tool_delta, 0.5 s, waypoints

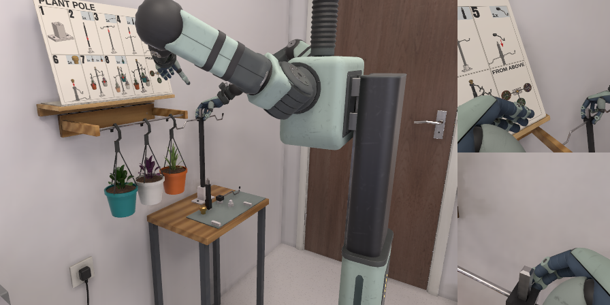R -120 229 1436, -39 76 -52, -80 -1 59, 25, tips 13 20 105, 20 57 105, 6 57 106, -8 36 47. L -161 45 1098, 39 72 58, 63 24 -73, 81, tips 13 10 103, 18 -89 104, 3 -89 105, -11 -90 102. Base. Camera 1333, 0 26 97, 100 1 0

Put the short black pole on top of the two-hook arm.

R499493466499501500514t500494500i500507500m500509500r500498506 L500500500500500499500 B500500500
